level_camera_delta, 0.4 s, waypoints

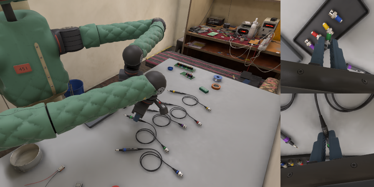R -6 526 532, -28 95 13, -40 1 -92, 8. L -46 508 694, -9 99 9, 99 10 -3, 13. Camera 563, 1 60 80, 100 -2 0

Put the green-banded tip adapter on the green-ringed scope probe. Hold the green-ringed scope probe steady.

R500500500500500500492 L474500451490595481488
